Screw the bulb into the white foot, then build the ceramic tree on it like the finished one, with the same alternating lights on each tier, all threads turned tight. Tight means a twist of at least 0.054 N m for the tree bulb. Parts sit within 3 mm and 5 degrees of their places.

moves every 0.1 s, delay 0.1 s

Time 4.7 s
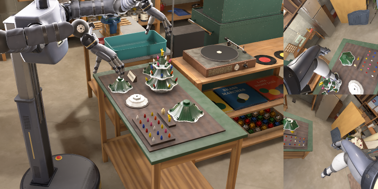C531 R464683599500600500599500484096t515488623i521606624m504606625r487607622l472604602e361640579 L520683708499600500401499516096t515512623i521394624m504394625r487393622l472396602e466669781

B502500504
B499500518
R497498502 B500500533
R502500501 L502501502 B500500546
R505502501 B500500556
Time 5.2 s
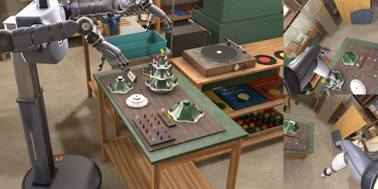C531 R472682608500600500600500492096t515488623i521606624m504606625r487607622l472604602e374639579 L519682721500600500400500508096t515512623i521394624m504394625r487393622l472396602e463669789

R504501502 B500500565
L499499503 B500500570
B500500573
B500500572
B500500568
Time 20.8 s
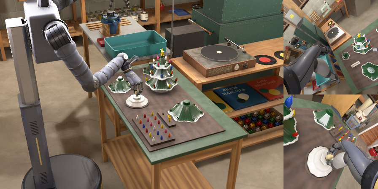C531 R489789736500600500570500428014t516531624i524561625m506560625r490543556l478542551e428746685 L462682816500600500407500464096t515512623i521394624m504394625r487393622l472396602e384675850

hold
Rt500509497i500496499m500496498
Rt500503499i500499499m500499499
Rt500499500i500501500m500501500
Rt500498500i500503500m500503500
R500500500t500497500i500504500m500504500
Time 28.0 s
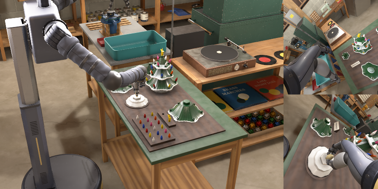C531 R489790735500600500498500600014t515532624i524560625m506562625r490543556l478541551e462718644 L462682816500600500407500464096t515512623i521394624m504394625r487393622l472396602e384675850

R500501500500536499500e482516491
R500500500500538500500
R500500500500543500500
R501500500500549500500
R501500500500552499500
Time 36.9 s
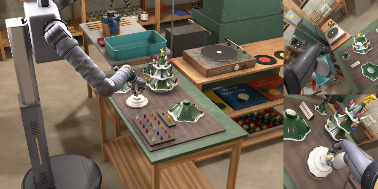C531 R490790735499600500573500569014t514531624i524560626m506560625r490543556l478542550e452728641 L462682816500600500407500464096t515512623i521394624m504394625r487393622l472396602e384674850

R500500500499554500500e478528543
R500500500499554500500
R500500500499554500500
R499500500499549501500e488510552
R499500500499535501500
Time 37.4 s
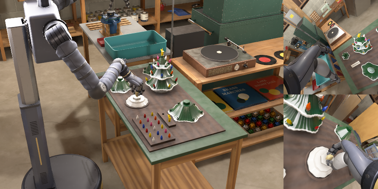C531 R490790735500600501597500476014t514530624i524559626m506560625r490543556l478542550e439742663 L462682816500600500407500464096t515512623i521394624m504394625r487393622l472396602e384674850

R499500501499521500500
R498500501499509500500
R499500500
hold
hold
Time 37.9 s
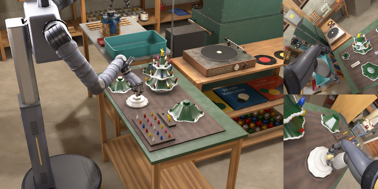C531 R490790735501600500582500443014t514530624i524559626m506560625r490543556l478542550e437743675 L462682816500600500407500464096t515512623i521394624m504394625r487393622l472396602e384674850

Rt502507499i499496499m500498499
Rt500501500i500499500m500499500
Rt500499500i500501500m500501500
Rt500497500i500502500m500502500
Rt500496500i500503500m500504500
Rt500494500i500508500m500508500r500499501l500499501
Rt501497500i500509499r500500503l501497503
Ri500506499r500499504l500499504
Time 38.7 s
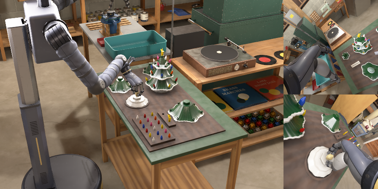C531 R490790735500600500583500444027t514525624i524566626m506567625r490543556l478541551e437743675 L462682816500600500407500464096t515512623i521394624m504394625r487393622l472396602e384675850

Ri500502500r500497504l500499503
Rr500498506l500499506
R500500500500497500500i500499500r500500504l501499504
R500499500500490500500r500500504l501500504
R500499500500479500500
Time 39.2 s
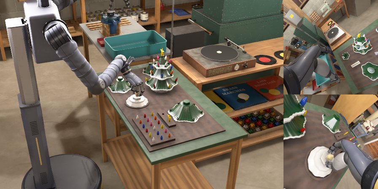C531 R490790736500600500586500449030t515524624i524569625m506570625r490541564l479539558e438743673 L462682816500600500407500464096t515512623i521394624m504394625r487393622l472396602e384675850

R500500499500463500500e510494461
R500500499500451500500r500500501
R500500499500447500500
R500500499501446501500e521476451
R500500500501446501500
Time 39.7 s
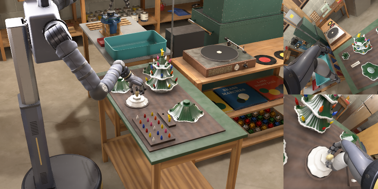C531 R490790735500600499597500523030t515525624i524569625m506570625r490540566l479539559e443739654 L462682815500600500407500464096t515512623i521394624m504394625r487393622l472396602e384674850

R500500500501447500500
R499499500501450500500
R500499500500454501500
R501499499500460501500
R502499499501465501500
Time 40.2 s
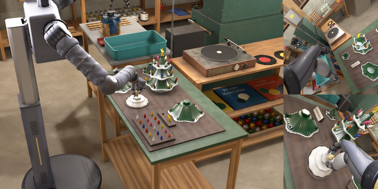C531 R489790735500600499540501592030t515525624i524569625m506570626r490540566l479539559e457722640 L462682816500600500407500464096t515512623i521394624m504394625r487393622l472396602e384674850

R502499500501466501500
R502499500501466500500
R501499501501465500500
R500500501500464500500
R500499501500458500500
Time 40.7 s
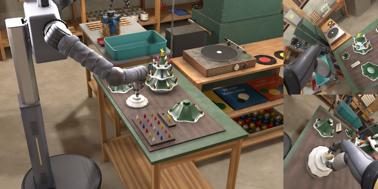C531 R490790735500600500477500597030t515525624i524569625m506570626r490540566l479539559e465714645 L462682816500600500407500464096t515512623i521394624m504394625r487393622l472396602e384674850

R500500500500451500500
R500499501500447500500
R500499501500446500500e509491561
R500500500499446500500
R500500500499446500500
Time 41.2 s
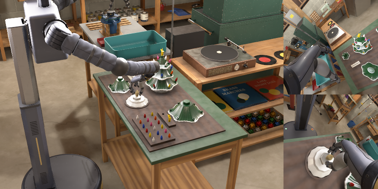C531 R490790735500600501408500539030t515525624i524569625m506570626r490540566l479539559e469713669 L462682816500600500407500464096t515512623i521394624m504394625r487393622l472396602e384674850

R500500500499445500500
R500499499499446499500
R500499499499456499500
R501500499499471499500
R501501499499485499500
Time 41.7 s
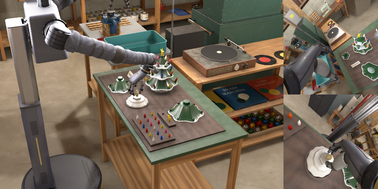C531 R489790736499600501412500452030t515525624i524569625m506570626r490540566l479539559e465709697 L462682816500600500407500464096t515512623i521394624m504394625r487393622l472396602e384674850

R501500499499494500500
R501500499
hold
hold
hold
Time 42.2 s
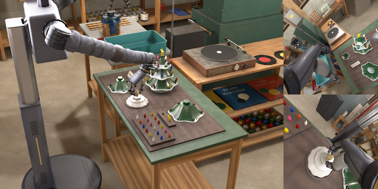C531 R490790735500600500417499444030t515525624i524569625m506570626r490540566l479539559e464708700 L462682816500600500407500464096t515512623i521394624m504394625r487393622l472396602e384674850

Rt500505500i500495500m500495500
hold
Ri500495500m501495500
Rt500504500i500495500m501495500
Rt500504500i500495500m500495500
Rt500499500i500494500m500494500
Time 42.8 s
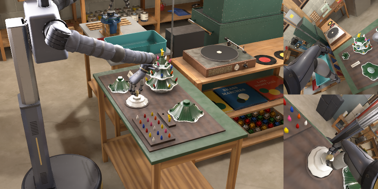C531 R490790735500600500417499444019t515529624i524563626m507564626r490540566l479539559e464708700 L462682816500600500407500464096t515512623i521394624m504394625r487393622l472396602e384674850

Rt500501499i499499499m500499499
Rt500506498i499498498m500498498r500500499l500500499
Rt501512497i499496498m499496497r500500497l500500497
Rt501513497i499495499m499495498
R500500500500502500500t501511497r500500497
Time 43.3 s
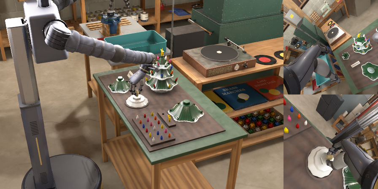C531 R490790735500600500417499444015t515531624i524561625m506561625r490540565l479539558e464708700 L462682816500600500407500464096t515512623i521394624m504394625r487393622l472396602e384674850

R499500500500509500500i499494498m500495498r500500497l501501498
R499501500501520500500i499494498l501501498
R499501500501536499500r500500497l501501498e511502474
R500501500500548500500r500500497l500500498
R500501500500552500500
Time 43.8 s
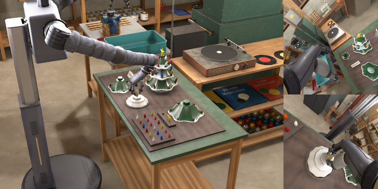C531 R490790735500600500404500472014t515531624i524561625m506560625r490540561l479540555e466709694 L462682816500600500407500464096t515512623i521394624m504394625r487393622l472396602e384674850

R500501500501553500500r500501497l500500498e508510438
R500501500501554500500
R500501500501554500500
R500501500501553500500m500496499r499501499l500501499e493505441
R500500500501551500500
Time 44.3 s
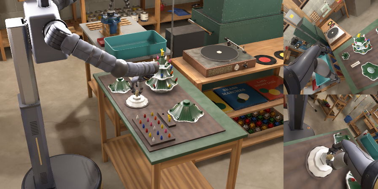C531 R490790735500600499425501566014t515531624i524561625m506560625r491541557l479540552e468714663 L462682816500600500407500464096t515512623i521394624m504394625r487393622l472396602e384674850

R499500500500544500500
R500501500500538500500r500502499
R500501500500536500500
R499500500500534500500
R499501500501532500500e490508487
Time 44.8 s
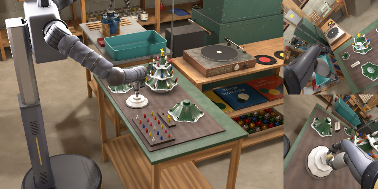C531 R490790735500600499496501600014t515531624i524561625m506560625r490543556l478541551e465713644 L462682816500600500407500464096t515512623i521394624m504394625r487393622l472396602e384674850

R499501500501533500500
R499500500500537500500
R499500500499540500500
R500500501499545500500
R500500501500550500500
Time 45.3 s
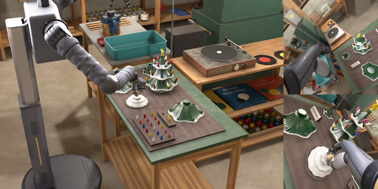C531 R490790735500600500558500582015t514531624i524560625m506561625r490543556l478541551e456723640 L462682816500600500407500464096t515512623i521394624m504394625r487393622l472396602e384674850

R500500500500553500500
R500500500499554500500e478529541
R500500500499554500500
R500500500499554500500e484518554
R500500500499548500500
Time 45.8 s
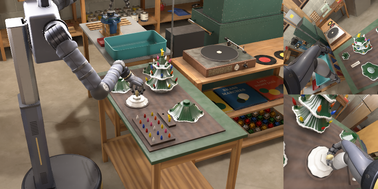C531 R490790735500600501600500499015t514531624i524560625m506561625r490543556l478541551e443740656 L462682816500600500407500464096t515512623i521394624m504394625r487393622l472396602e384674850

R499500500498534500500
R499500500498520501500
R499500500499509501500
hold
hold
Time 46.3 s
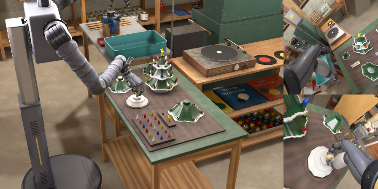C531 R490791735500600500585500447015t514531624i524560625m506561625r490543556l478541551e439743673 L462682816500600500407500464096t515512623i521394624m504394625r487393622l472396602e384674850

hold
Rt501506499i499497499m500497499
Rt500501500i500499500m500499500
Rt500499500i500501500m500501500
Rt500497500i500503500m500503500
Rt500496500i500504500m500504500
Rt500494500i500506500m500507500r500499502l500499502
Rt501497500i500505500r500498504
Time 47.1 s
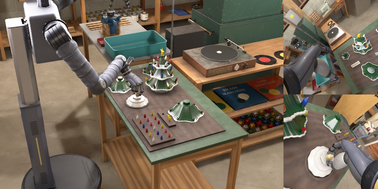C531 R490791736500600500585500447021t514528624i524564625m506564626r490543556l478541551e439743673 L462682816500600500407500464096t515512623i521394624m504394625r487393622l472396602e384674850

Rt501498500r500497505l500498505
Rr500499506l500499503
Ri500501500r500500504
R500500499500497500500r500501503l501500502
R500500500500489500500r500500502
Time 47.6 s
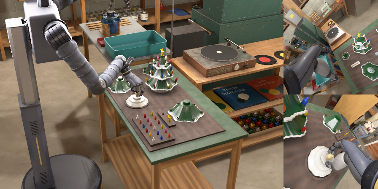C531 R490791735500600500585500447030t515525624i524569625m506570626r490541563l478540556e439743673 L462682816500600500407500464096t515512623i521394624m504394625r487393622l472396602e384674850

R500500500500477500500r500500502e508496475
R500499499500461500500l500500502
R501499499500450500500r500499501
R500500499500447500500e518480449
R500500499501446501500
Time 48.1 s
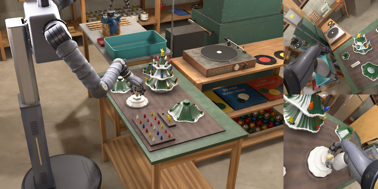C531 R490791736500600499600500499030t515524624i524569625m506570626r490541565l479539559e443740657 L462682816500600500407500464096t515512623i521394624m504394625r487393622l472396602e384674850

R500500500501446501500
R500499500501448500500e526465472
R500499500501452500500
R500499500501456501500
R501499500501461501500
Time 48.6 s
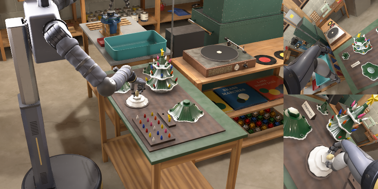C531 R489791735500600499557501582030t515524624i524569625m506570626r490540566l478539559e456723640 L462682816500600500407500464096t515512623i521394624m504394625r487393622l472396602e384674850

R502499500501466500500
R502499499500468500500
R501499500500467500500
R501499501500465500500
R500499501501464501500
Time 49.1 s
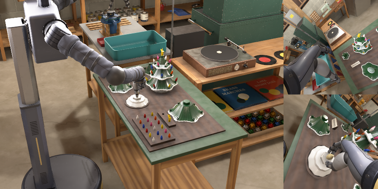C531 R490791735501600499488501599030t515524624i524569625m506570626r490540566l478539559e467712646 L462682816500600500407500464096t515512623i521394624m504394625r487393622l472396602e384674850

R500499501501459501500
R499500500500452500500
R499500501500448500500
R500499501500446500500
R500500501500446500500
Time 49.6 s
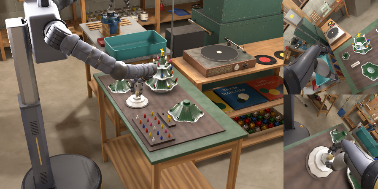C531 R490791735500600501417499556030t515524624i524569625m506570626r490540566l478539559e469713670 L462682816500600500407500464096t515512623i521394624m504394625r487393622l472396602e384674850

R500500500499446499500e497488564
R500499499499446499500
R501499499499446499500
R501500500499455499500
R501500500499469499500
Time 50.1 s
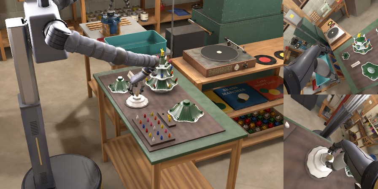C531 R489791735499600501405499469030t515524624i524569625m506570626r490540566l478539559e466709695 L462682816500600500407500464096t515512623i521394624m504394625r487393622l472396602e384674850

R501500499499483499500
hold
hold
hold
Ri500499500m500498499
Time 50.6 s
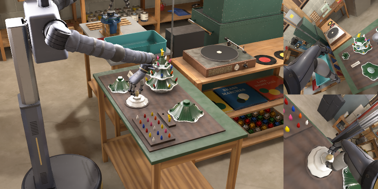C531 R490790735500600500418500442030t515524624i524569625m506570626r490540566l478539559e464708700 L462682816500600500407500464096t515512623i521394624m504394625r487393622l472396602e384674850

Rt500504500i500495500m500494499
Rm500495500
R500500499t500504500i500495500m500496500
Rt500504500i500495500m500496500
Ri500495500m500495500
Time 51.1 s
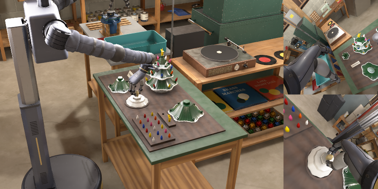C531 R490790735500600500418500442021t515528624i524564625m506564625r490540566l478539559e464708700 L462682816500600500407500464096t515512623i521394624m504394625r487393622l472396602e384674850

Rt500499500i500495500m500495500
Rm500495500
Rt501505499i499498499m500499499
Rt501512498i499495498m500496498r500501498l501500498
Rt502517495i498493497m500494496r500500497
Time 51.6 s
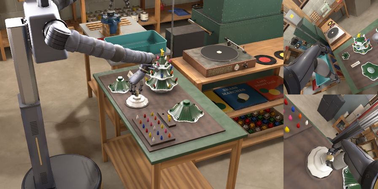C531 R490790735500600500418500442016t515529624i524560626m506560625r490540566l478539559e464708700 L462682816500600500407500464096t515512623i521394624m504394625r487393622l472396602e384674850

R500500500500504500500r500500497l501500497
R500501500500512500500t501516495i498491497m499492496r500500497
R500501500500527500500t501515496m499492497r500500497l500500498
R499501500500542500500r500500497l500500498e511503470
R500501500501551500500
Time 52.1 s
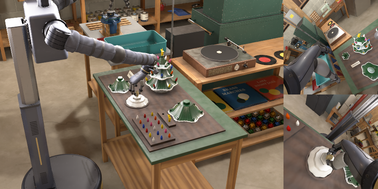C531 R490791735500600499405500469014t515531624i523560625m506559625r490540561l479540555e465709698 L461682816500600500407500464096t515512623i521394624m504394625r487393622l472396602e384674850

R500501500501554500500r500500497l500501498
R500501499501554500500e507508437
R500501499501554500500
R500501500500555500500m500493497r500501498l500501498
R500501499500555500500
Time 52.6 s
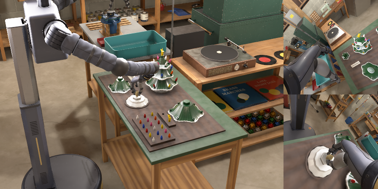C531 R490791735500600499423501563014t514531624i523560625m506559625r490540558l479540553e470712668 L462682816500600500407500464096t515512623i521394624m504394625r487393622l472396602e384674850

R500501499501549500500e493499452
R500501499501541499500r499502499l500501499
R500501499500536499500
R499501499500533500500
R499501499501532500500e493502485
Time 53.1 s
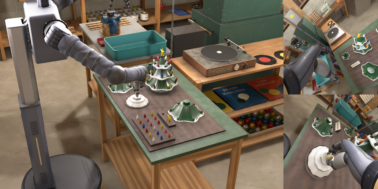C531 R490791735500600499494501600014t514531624i523560625m506560625r490542556l478542551e467712646 L462682816500600500407500464096t515512623i521394624m504394625r487393622l472396602e384675850

R499501499501531500500
R498501499500531500500
R498501500500535500500
R499501500500541500500
R499501500499546499500
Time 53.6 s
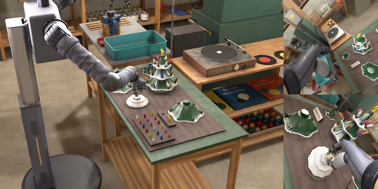C531 R490791735499600500553500585014t513531624i523560625m506560625r490543556l478542551e460718640 L462682816500600500407500464096t515512623i521394624m504394625r487393622l472396602e384674850

R499500500499550499500
R499500500500546499500
R499500500500533500500e487519523
R499500500499522500500
R499501500499517500500
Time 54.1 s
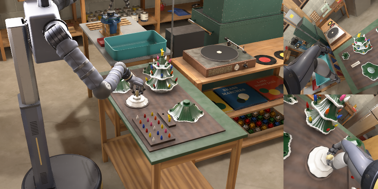C531 R490791736500600501597500525014t513531624i523559625m506560625r490543556l478542551e448734649 L462682816500600500407500464096t515512623i521394624m504394625r487393622l472396602e384674850

R499501499499517500500
R499501499499517500500t505515495r500501500
R499501499499516500500
R499501500500516500500
R499501500500517500500
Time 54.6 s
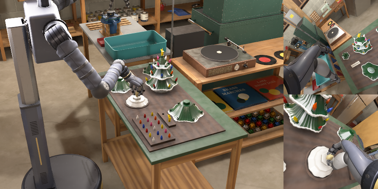C531 R490791735500600500600500495013t512531624i524559625m506560625r490543556l478542551e444739657 L462682816500600500407500464096t515512623i521394624m504394625r487393622l472396602e384674850

R499501499500517500500e497503517
R499501500499516500500
R500501500499516500500
R499501500500517501500t508515496
R499501499500517501500
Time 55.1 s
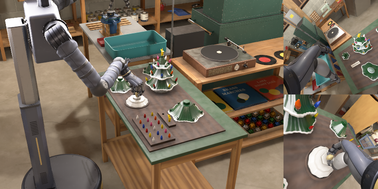C531 R490791736500600500593500464013t510532623i524559625m506561625r490543556l478542551e442741666 L462682816500600500407500464096t515512623i521394624m504394625r487393622l472396602e384674850

R499501500500513500500t510515496i499493498
R499501500500507500500
hold
hold
Rt505508498i499496499m500494498
Rt500501500i500499500m500499500
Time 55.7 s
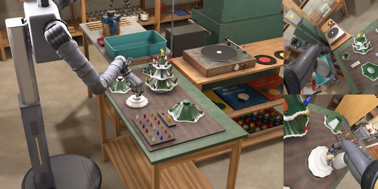C531 R490791735500600500587500450013t512532624i525559625m506561625r490543556l478542551e440742672 L462682816500600500407500464096t515512623i521394624m504394625r487393622l472396602e384674850

Rt500499500i500501500m500501500
Rt500497500i500503500m500503500
Rt500496500i499504500m500504500
Rt501493500i500509500m500507500r500499502l500499501
Rt502490500i499515499m500510499r500498503l500498504
Ri499511499r500498507l501497504
Rt502496501i499505500r500500504l501498505
